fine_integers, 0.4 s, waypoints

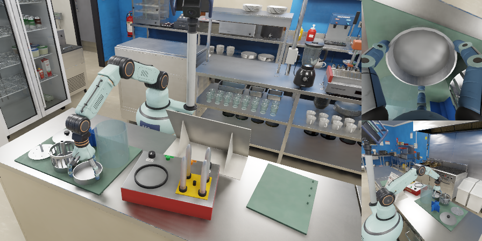R 638 -16 43, 1 0 -100, -22 -98 -1, 124, tips 0 -70 147, 60 34 147, -62 35 147. Base. Camera 1300 720 852, -80 -33 -50, -40 91 3
63844,-1637,4318,-31176,3464,-73,12434,0,-6981,14727,6017,3400,14714,-6235,3517,14733,0,0,0

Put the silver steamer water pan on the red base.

64831,1678,7789,-31382,1671,-51,10966,0,-5268,14885,3616,2083,14808,-3790,2199,14911,1,14,0
